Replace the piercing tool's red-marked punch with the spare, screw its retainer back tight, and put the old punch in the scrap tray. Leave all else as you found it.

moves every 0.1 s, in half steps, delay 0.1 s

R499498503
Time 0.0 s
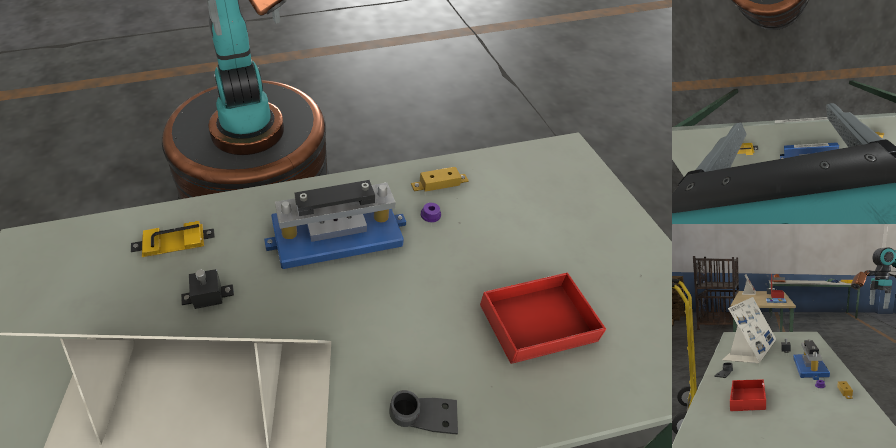C548 R453636504500600500593500537110

B503500500
B512500500
B523501500
B535501501
B545502501
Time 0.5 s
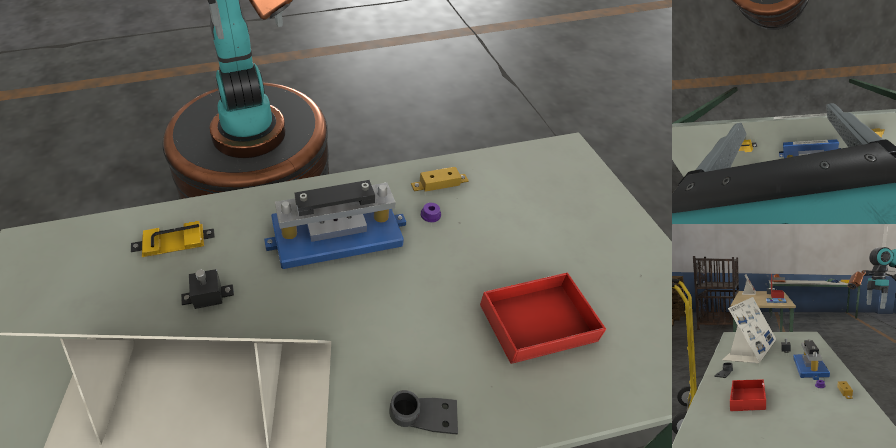C548 R456636499500600500593500537110

B554502501
B561502501
B566502501
B568502501
B568502501
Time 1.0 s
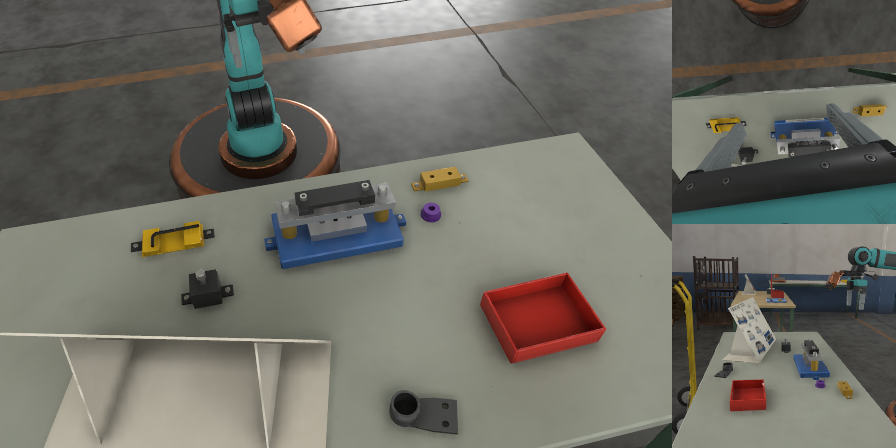C548 R469636471500600500593500538110

B566502501
B562502501
B556502501
B548502501
B538501501
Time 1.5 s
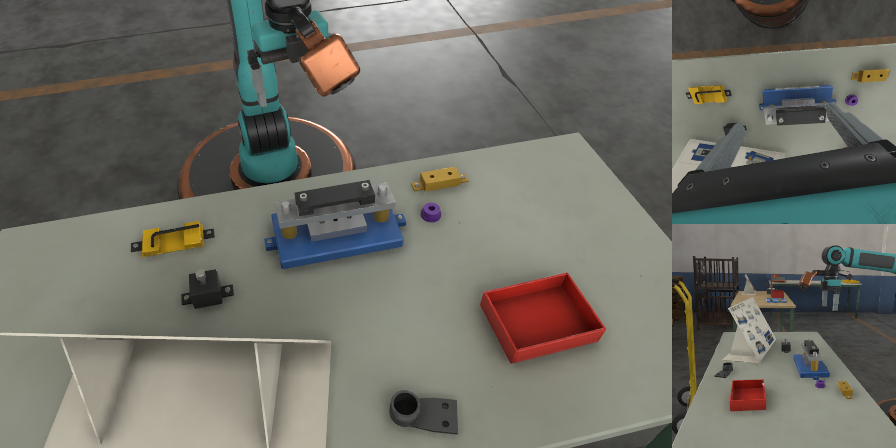C548 R482636442500600500592500538110

B526501501
B514500500
hold
hold
hold
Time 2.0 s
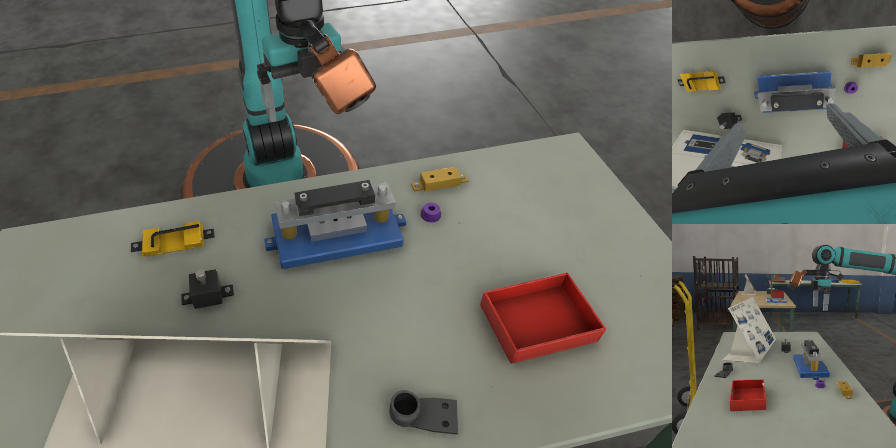C548 R486636433500600500592500538110

hold
R476516496495486499500
R450532490489470497500
R429548487485458498500
R424552485483454499460
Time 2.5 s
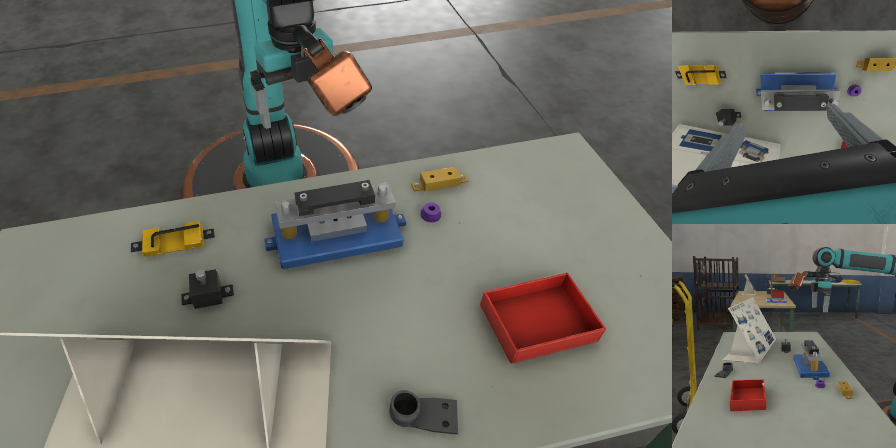C548 R482639432501600497589501546110

R422556484483454499460
R421554485481454500460
R421554485482454501465
R421554485480454502500
R421554485481454504500
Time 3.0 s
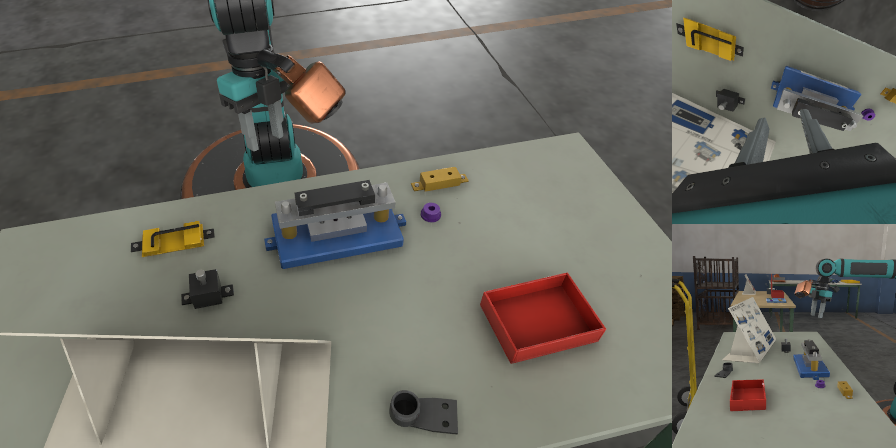C548 R466650429505599486569507572043

R422554484480454505500
R421554482481454507500
R422554484479456508500
R422556486479456508500
R424556485479456508500
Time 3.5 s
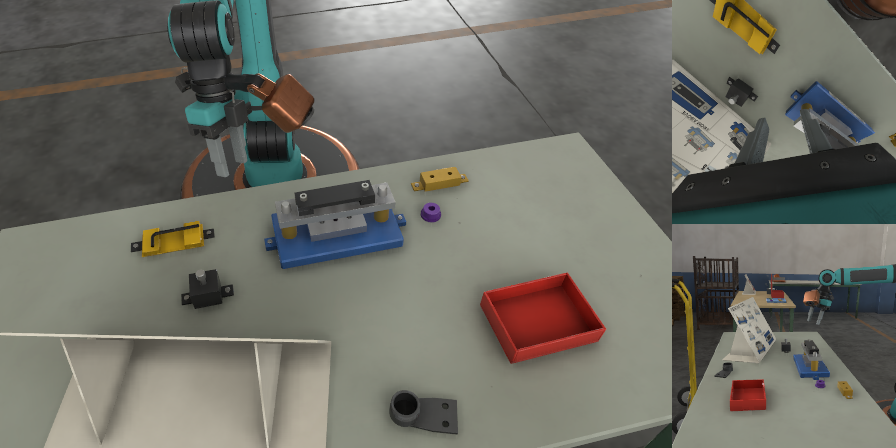C548 R451662425508596475542520588043

R424558485478456511500
R425560484479456512500
R426560486478456513500
R428560485478458513500
R426560486478458513500
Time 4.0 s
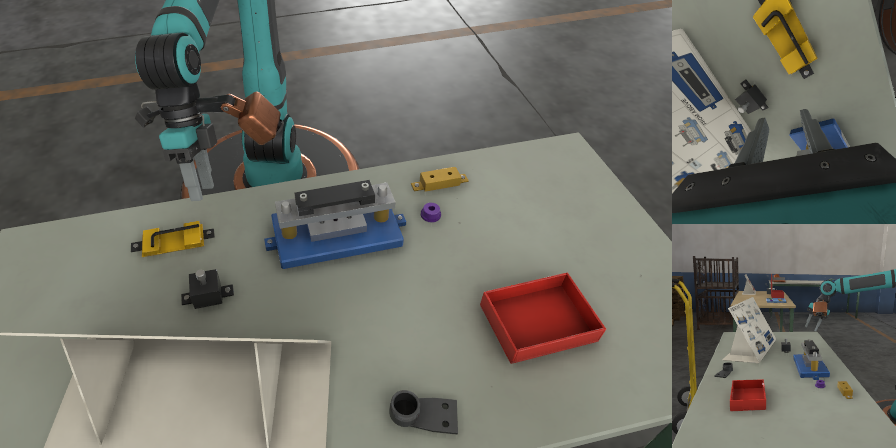C548 R436674422511593464511535593043

R428560485479458515500
R428560485478458518500
R433556486478462518500
R451540492484472512500
hold
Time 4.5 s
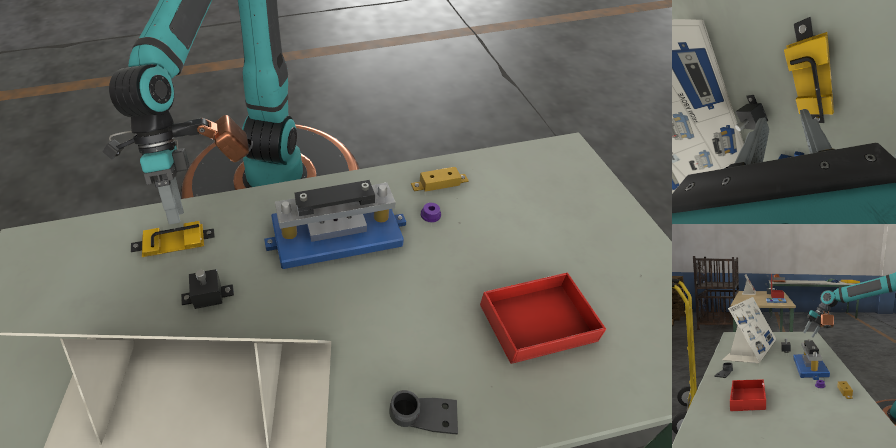C548 R421687418513587453481548585043

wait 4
R501498502
hold
R502498503
R502496503
hold
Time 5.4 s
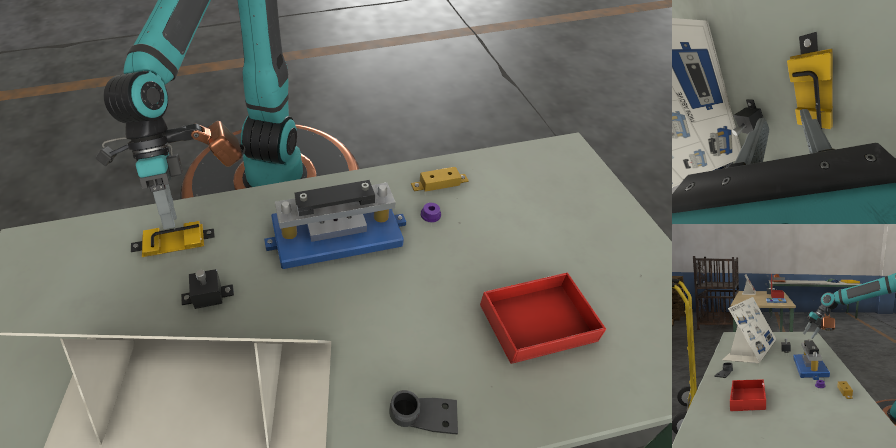C548 R419688418514587452477550583043

hold
hold
R492518530500504500471
R484538554498506501500
R482556560
R488558542499504503500
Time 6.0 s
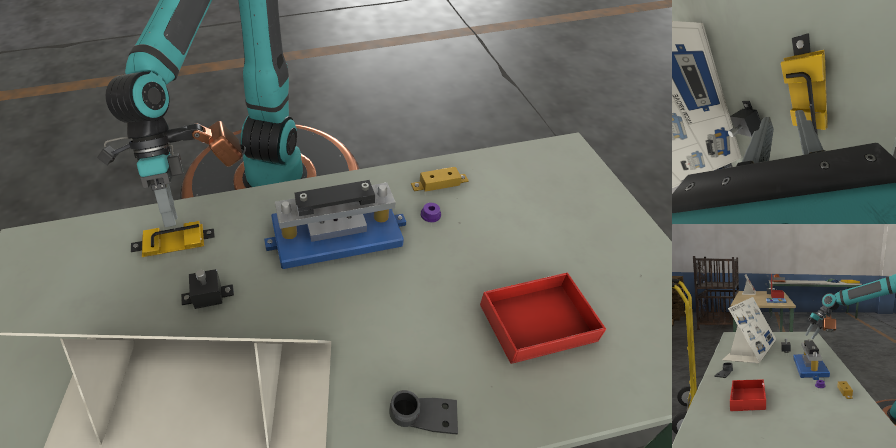C548 R418691421513587452478550584021

R495550519
R499538503
R502526496
R502518492
R501512495
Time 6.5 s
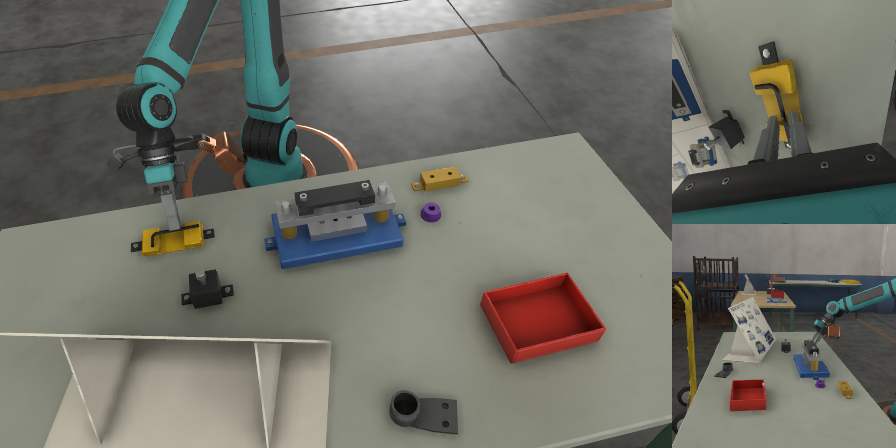C548 R417700426512587451479550584014

hold
hold
R501498502499500498485
hold
hold
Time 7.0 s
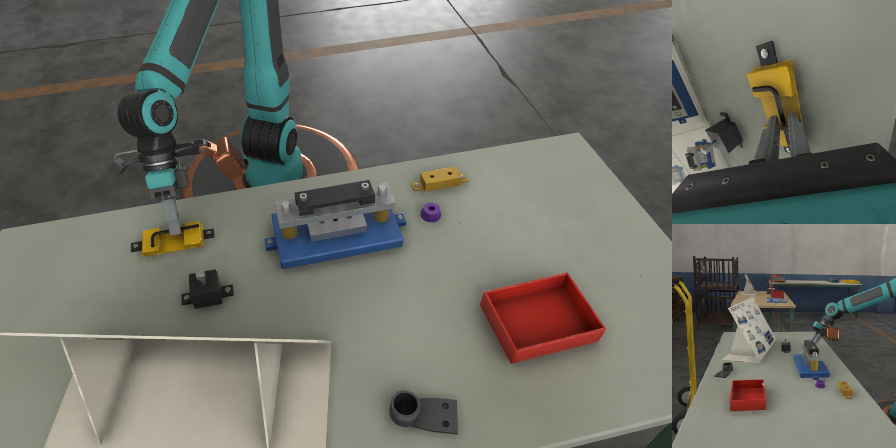C548 R417702425512587451479550584006

hold
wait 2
R501486502
R501468502502502499500
R503436505510508497500
R511410507519518493500
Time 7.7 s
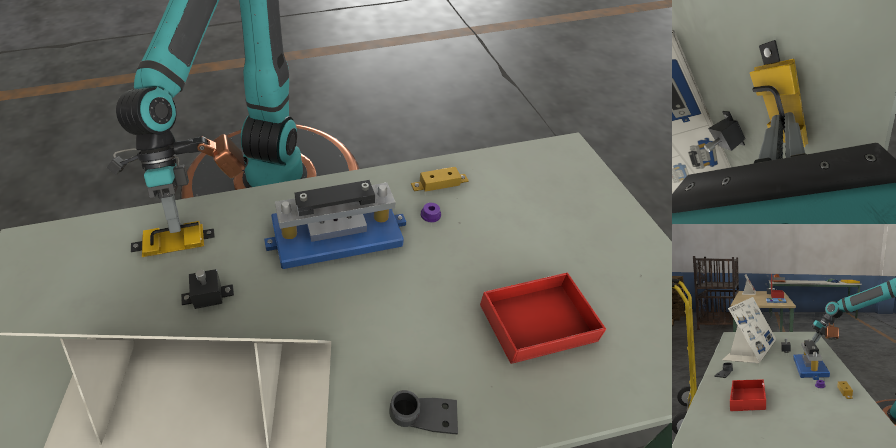C548 R417700425512587452480550584005

R537398508527524491500
R567402507532530488500
R593412507533530489500
R607420508533532489500
R615424508534532491500
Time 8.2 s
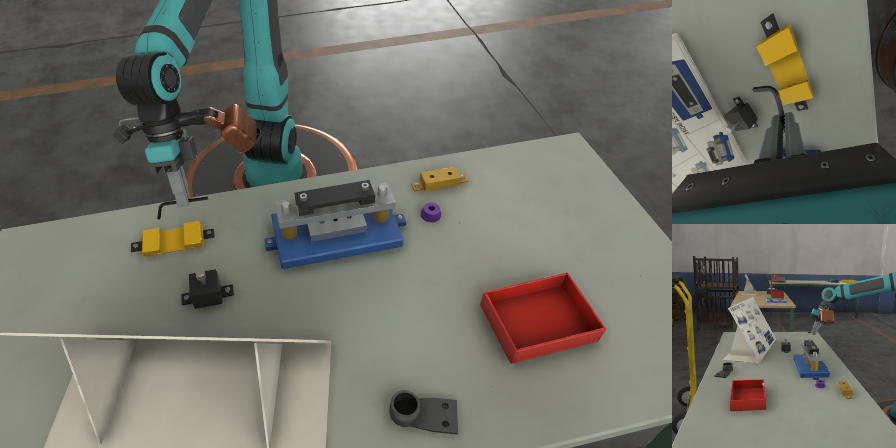C548 R428682426511594467499533594005

R619426508534534491500
R622428509534534494500
R623432508534534494500
R627446510533534497500
R631462508533534497500
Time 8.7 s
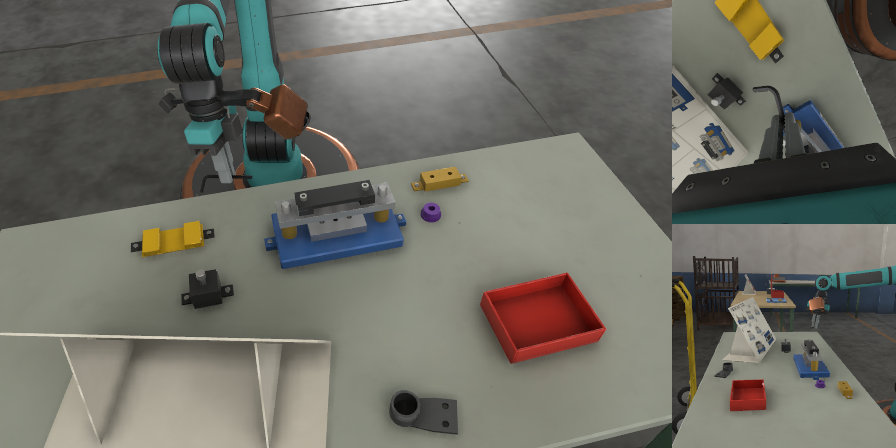C548 R451667427510599487523511597005

R636478509534534498500
R641488509534534498500
R641492509533534501500
R635494508532532502500
R600496508524522502500
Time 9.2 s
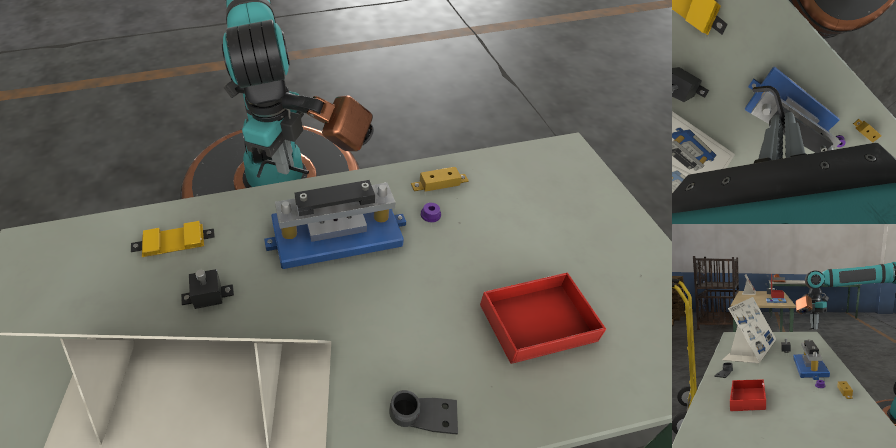C548 R478663428509599507545490588005

hold
hold
hold
hold
hold
R500498493501512490500
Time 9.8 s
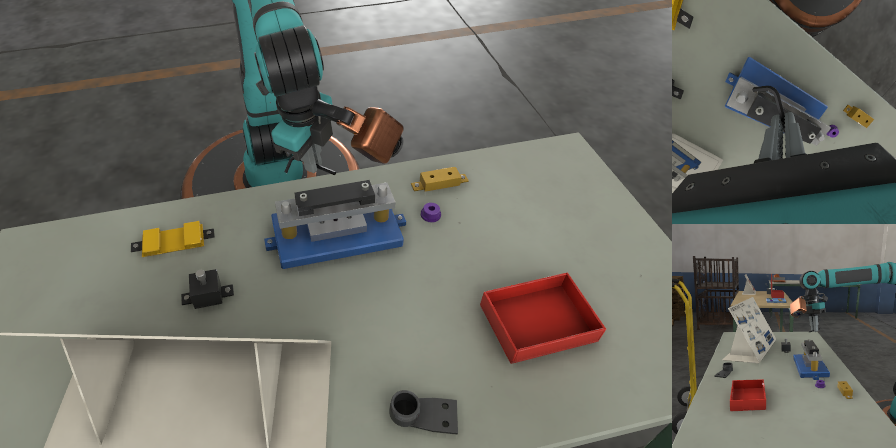C548 R488663429509598515552482584005

R501498486505522481500
R498498478509530472500
R497498476509530469500
R497498476511532468500
R497498476514532468500
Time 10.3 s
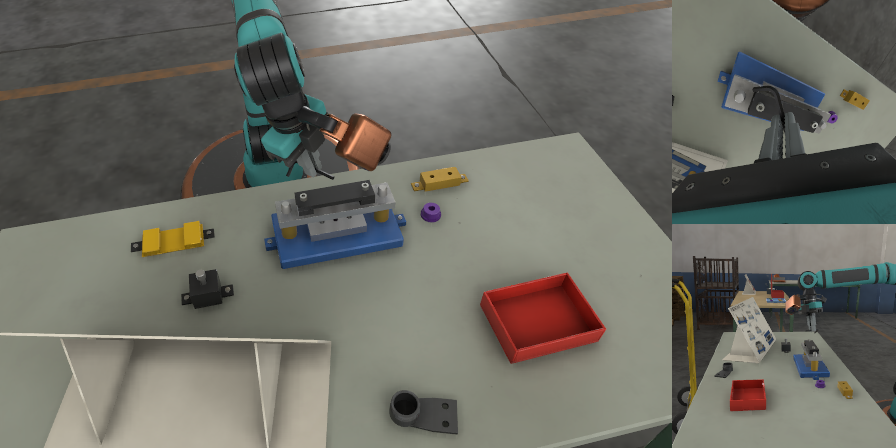C548 R488663425523596516560473575005

R497496476516532469500
R497496476516530469500
R497494476516528469500
R497496476519528470500
R499496475521528469500
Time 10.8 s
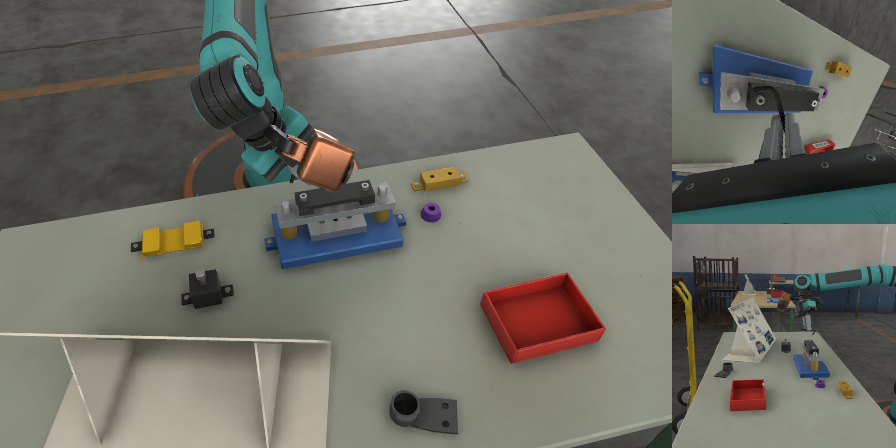C548 R487663420547586518566452557005

R499498475524528469500
R497496476524526469500
R497496476524524469500
R496496477525524468500
R497498479526522470500
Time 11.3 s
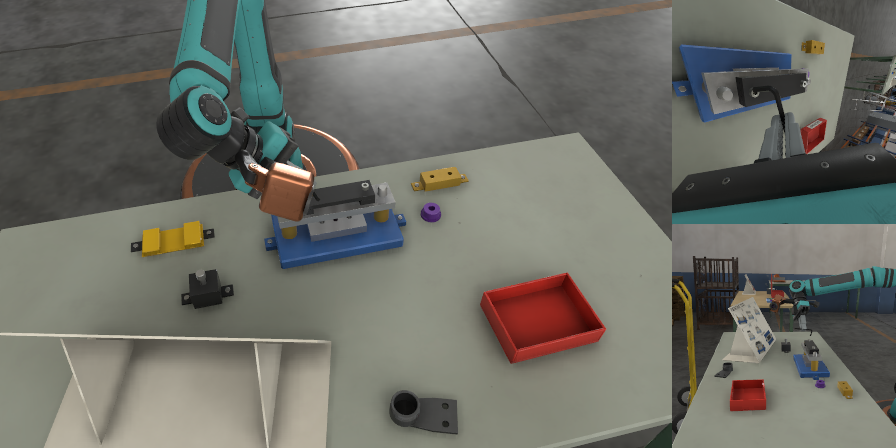C548 R487663415568571520562431536005

R500502484528522469500
R501506490527518472500
R501506495520514479500
hold
hold
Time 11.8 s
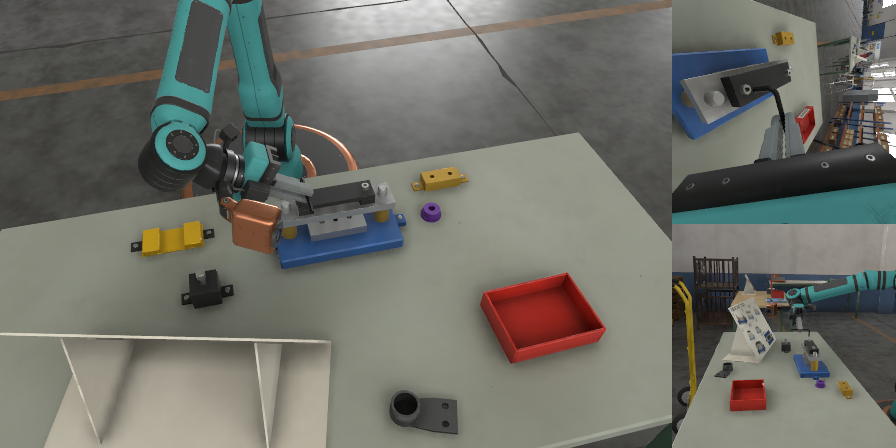C548 R486664411583552520550415514005

R502498503
hold
hold
R499508503500502500500
R499516503
R499518503501504497500
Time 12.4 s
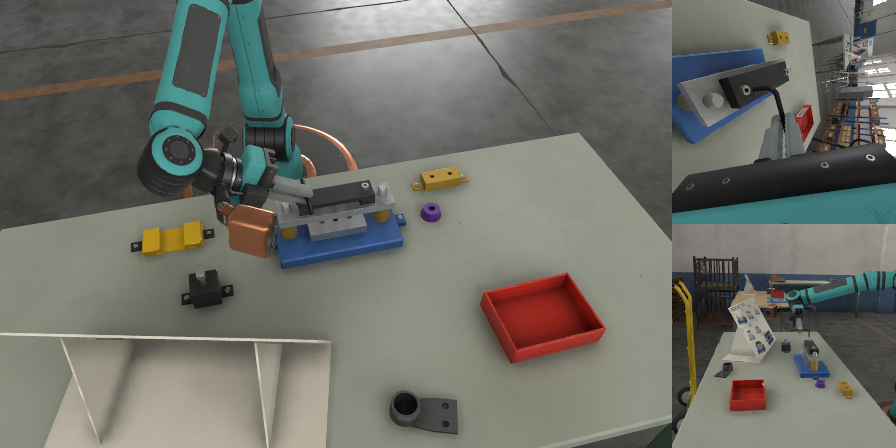C548 R486664411584550520549413511005

R501514502
R501510502500502500500
R502508503
R502506503
R500506504
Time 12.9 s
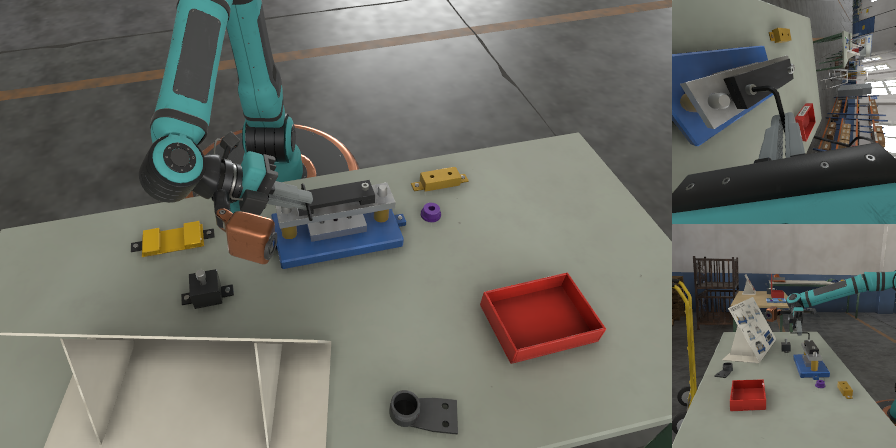C548 R486668411585549519548413510005

hold
hold
hold
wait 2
R501498502
R501500502500500500515
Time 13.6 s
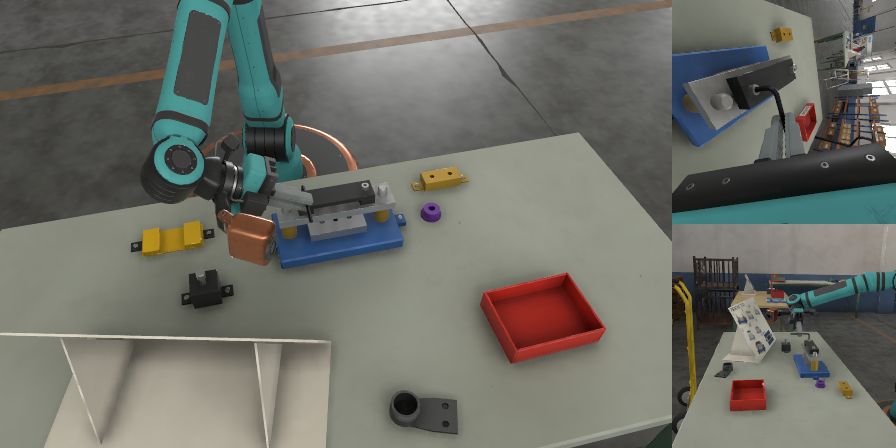C548 R486669411585550518549413510005

hold
hold
hold
R502498503499500503500
R502500503497500514500
R501502506493500527500
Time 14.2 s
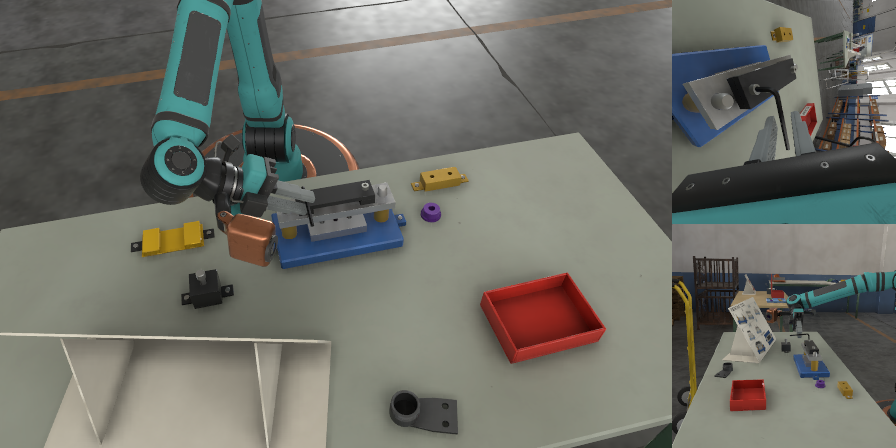C548 R486669411585550518549413510020

R501504506490500538500
R500504507489500544500
R499504505488500547500
R499504505488500547500
R499502505489500548500
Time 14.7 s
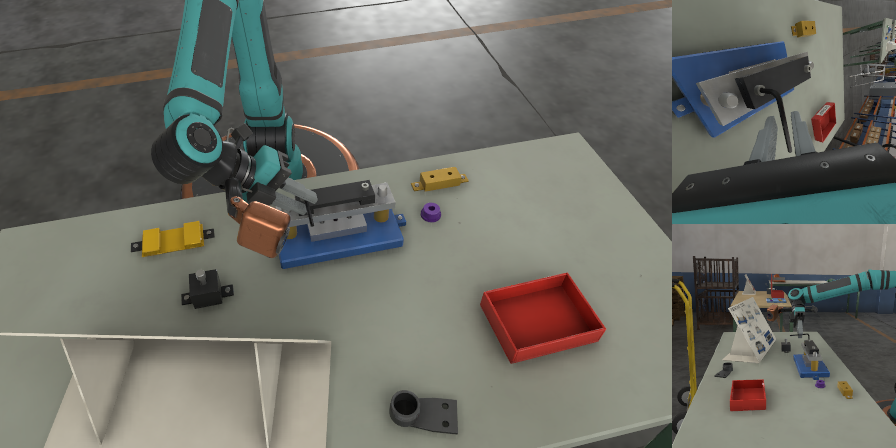C548 R486670412571569516568428514020

R499502505488500547500
R497502507488500547500
R499500505488500547517
R505500509488500547500
R513498511488500547527
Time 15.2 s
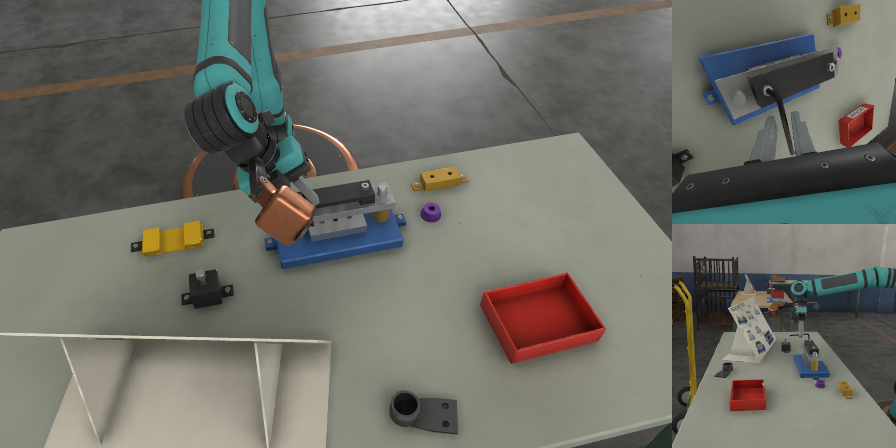C548 R486671413545589510587454519028

R521498515490500546500
R524496516490500546517
R525496515490500546500
R525496515489500544500
R531496512492498533500
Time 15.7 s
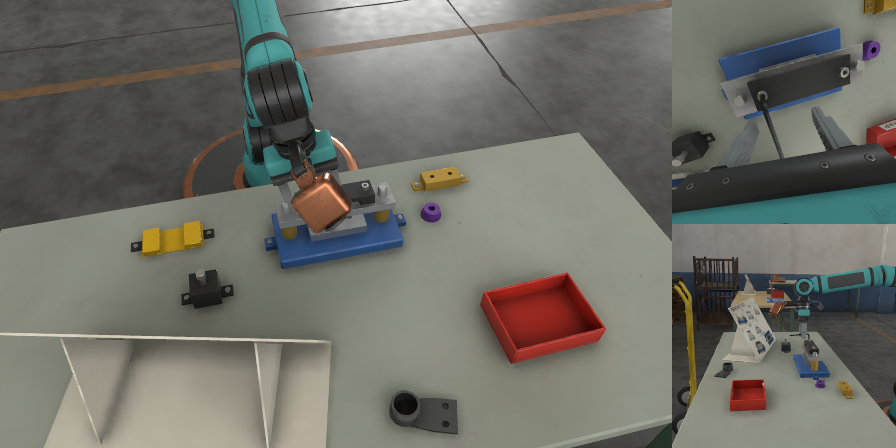C548 R489672415514599504597485521072

R535496512
R541496517498496508500
R546498531
R543498556500496500500
R526498575499496498500
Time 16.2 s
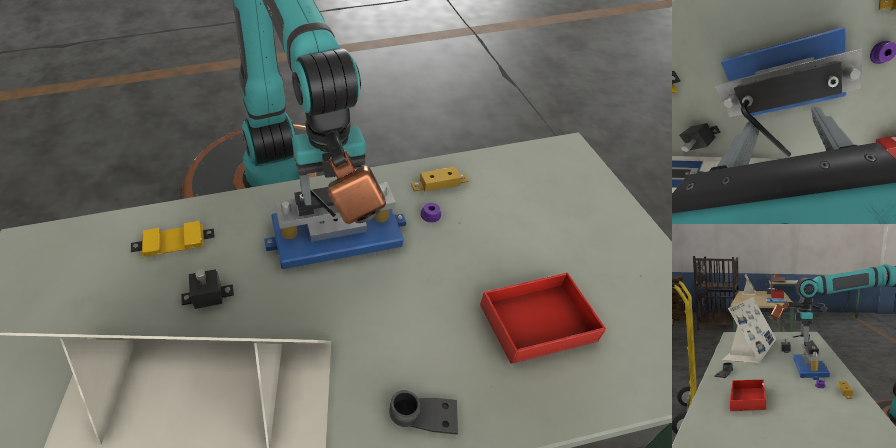C548 R497671418499600500597501522072

R492496584
R458496574501496497500
R431496544502496499500
R418498507
R428498466500498500500
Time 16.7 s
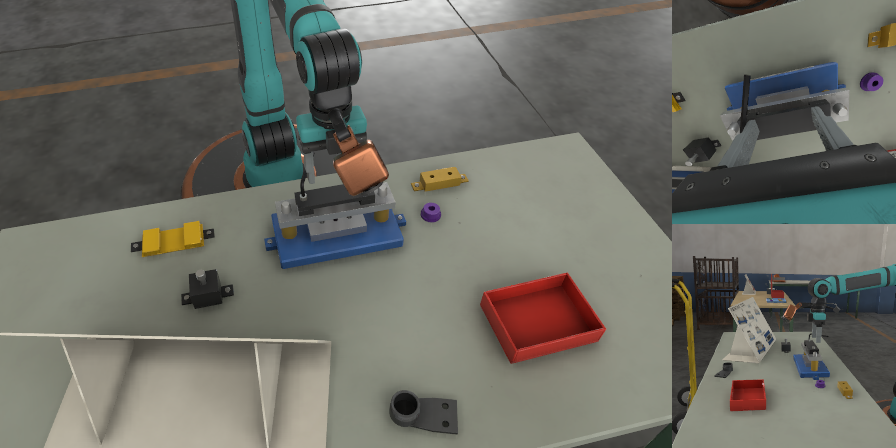C548 R495671431500600500597500525072

R450498437500496500500
R491498424
R528498427501496502500
R561498454
R579496488498496501500
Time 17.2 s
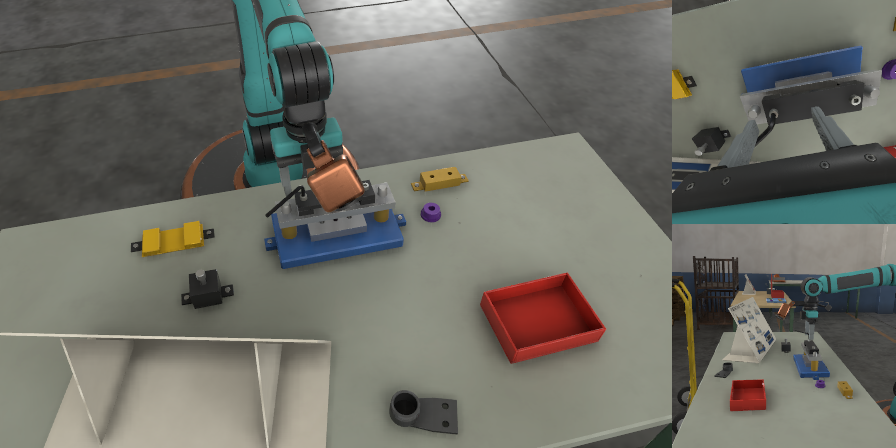C548 R487671421500600500596500527072

R575496532
R557494564497496499500
R517496583499496498500
R479498582
R443498560502496499500
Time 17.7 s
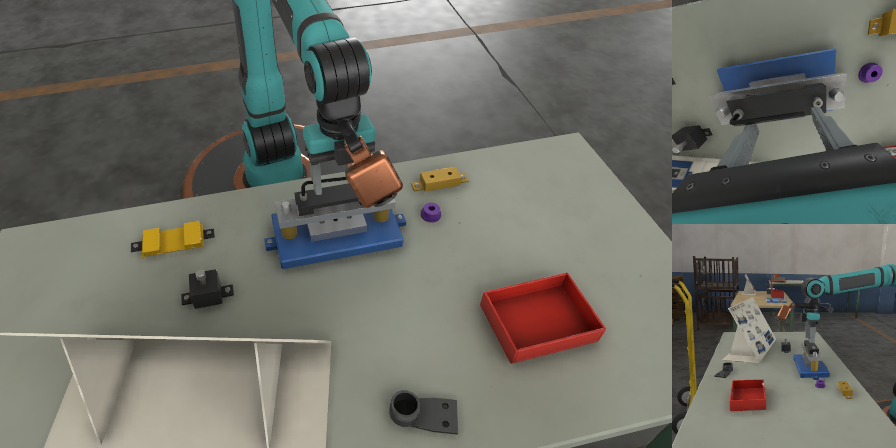C548 R500671425500600500595501530072

R421498528502496499500
R422498486
R436498452500496500500
R471498429
R507498421499496503500
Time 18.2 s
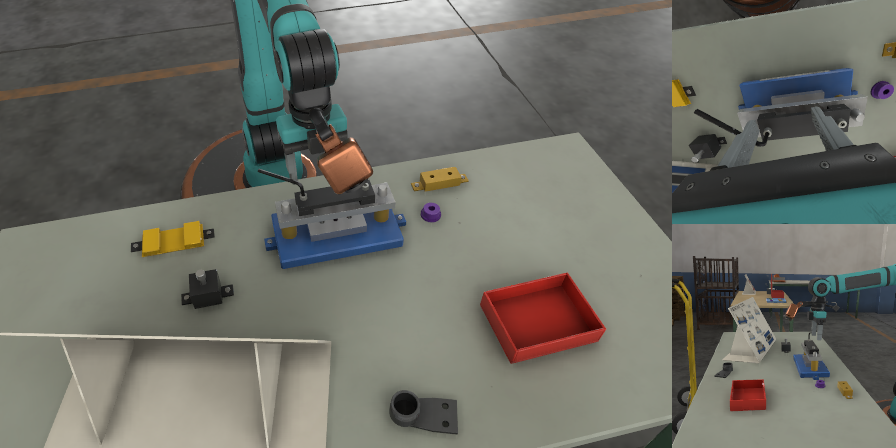C548 R487671430501600500595499532072

R546498440
R571496467500496500500
R578496509500496500500
R569496545499496498500
R537496573499496498500
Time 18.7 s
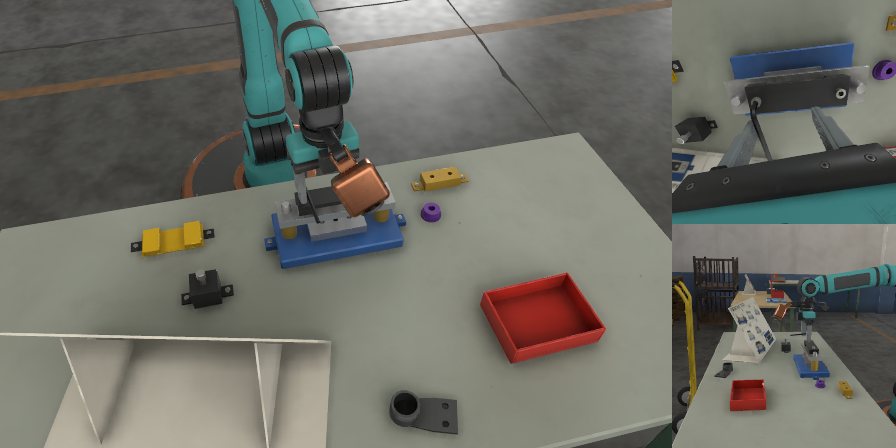C548 R494671419500600501594500535072

R502496585499496498500
R460498573500496500500
R432498550500496500500
R421498508
R424498471500496500500
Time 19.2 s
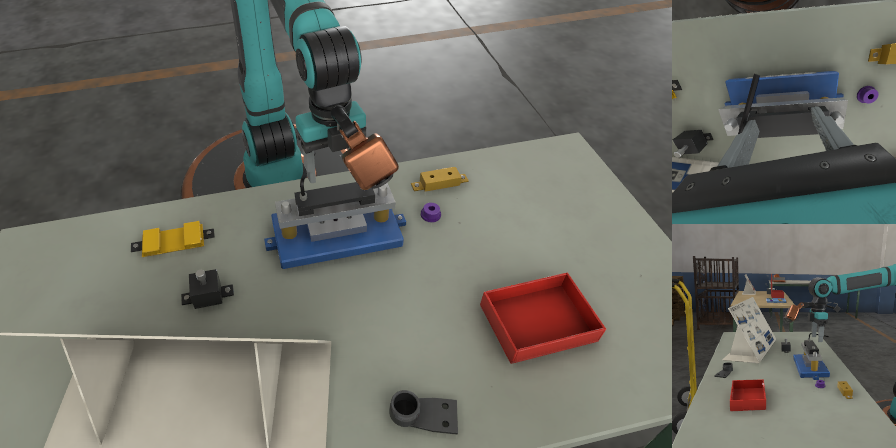C548 R495671432500600500593500538072

R451498438
R484498423500496500500
R527498428
R560498448500496500500
R577496489
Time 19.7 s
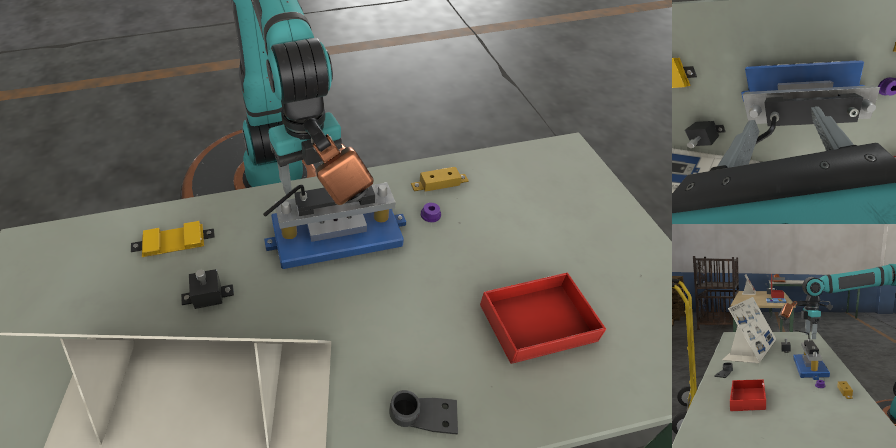C548 R487670422501600500592499540072

R578496525498496501500
R553496561498496501500
R523496582500496500500
R481496581500496500500
R446496565
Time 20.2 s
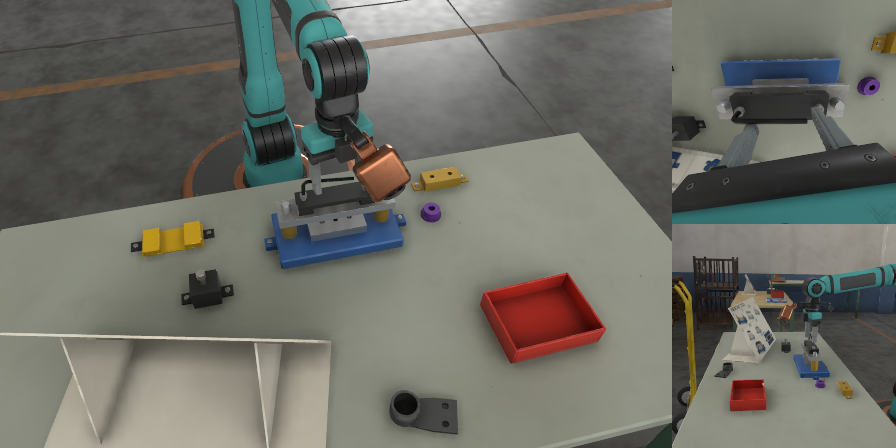C548 R499670426499600500591501542072

R424498529500496500500
R418498491
R436498452502496499500
R462498429
R496498428500496500500
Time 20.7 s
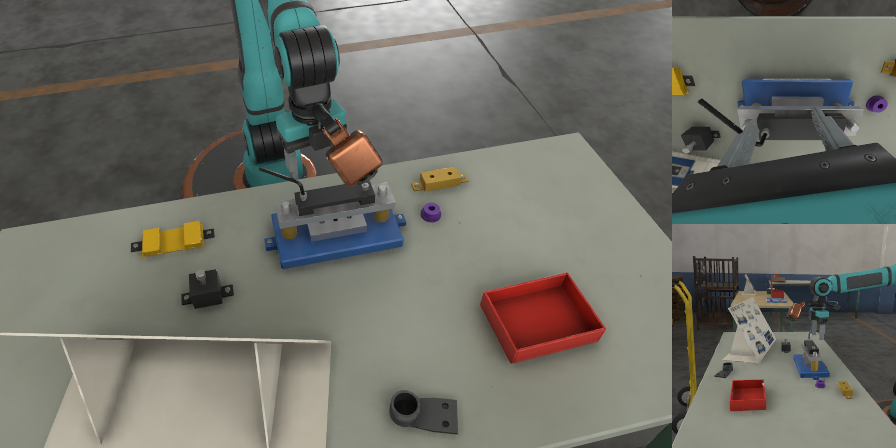C548 R487670431500600500590500544072

R523498437
R538496458498496501500
R545498478498496501500
R540498492
R531498500500498500500
